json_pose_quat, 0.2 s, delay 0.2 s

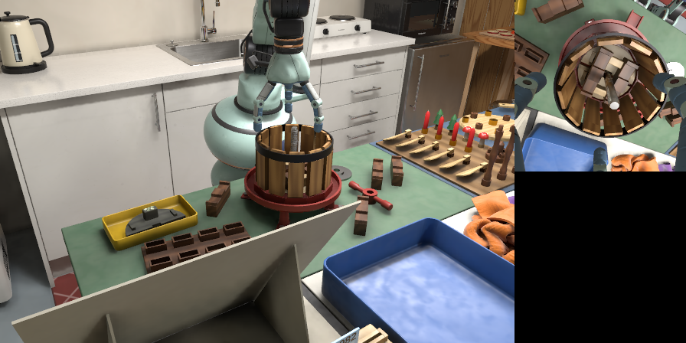R 411 -229 224, 0 3 -100, 12 99 3, 129, tips 0 -73 146, 62 36 147, -63 36 147. Base. Camera 1138 -778 576, -74 48 -47, 54 84 -1
{"arm": {"position": [0.411, -0.229, 0.224], "rotation": [0.001, -0.062, -0.998, -0.013], "gripper": 0.129, "thumb": [0.000, -0.073, 0.146], "index": [0.062, 0.036, 0.147], "middle": [-0.063, 0.036, 0.147]}, "base": [0.000, 0.000, 0.000]}

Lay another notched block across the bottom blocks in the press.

{"arm": {"position": [0.419, -0.117, 0.229], "rotation": [0.001, -0.183, -0.983, -0.016], "gripper": 0.131, "thumb": [0.000, -0.074, 0.146], "index": [0.063, 0.037, 0.146], "middle": [-0.064, 0.036, 0.146]}}
